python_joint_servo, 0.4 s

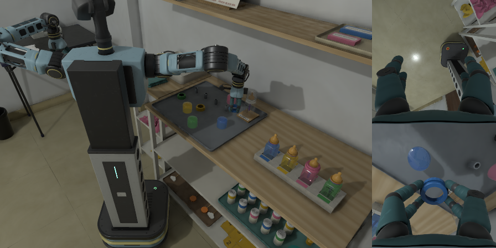R joints 56 135 -91 111 105 -59 -18, 147 -598 114, 0 1 -100, 98 -18 0, 38, tips 19 -26 130, 19 28 131, -19 28 131, -19 -27 131. L joints 21 106 -2 129 -66 95 -54, 329 341 289, 0 0 -100, 0 -100 0, 112, tips 19 66 131, 19 -66 131, -19 -66 131, -19 66 131. Torso joints 723. Base. Camera -974 -339 893, 78 0 -62, 0 -100 0
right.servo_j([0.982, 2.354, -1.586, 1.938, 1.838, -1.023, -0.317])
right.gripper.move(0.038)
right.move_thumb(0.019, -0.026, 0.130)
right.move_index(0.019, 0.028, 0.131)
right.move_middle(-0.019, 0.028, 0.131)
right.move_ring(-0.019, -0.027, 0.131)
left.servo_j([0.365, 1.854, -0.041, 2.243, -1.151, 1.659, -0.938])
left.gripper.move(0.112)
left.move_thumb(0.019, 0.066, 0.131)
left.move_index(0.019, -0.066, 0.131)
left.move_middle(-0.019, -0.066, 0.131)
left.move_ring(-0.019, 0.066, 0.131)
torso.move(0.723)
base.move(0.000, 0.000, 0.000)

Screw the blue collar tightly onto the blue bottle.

right.servo_j([1.091, 2.428, -1.637, 1.628, 1.935, -1.175, -1.006])
right.gripper.move(0.023)
right.move_thumb(0.019, -0.013, 0.126)
right.move_index(0.019, 0.005, 0.123)
right.move_middle(-0.019, 0.005, 0.124)
right.move_ring(-0.019, -0.006, 0.123)
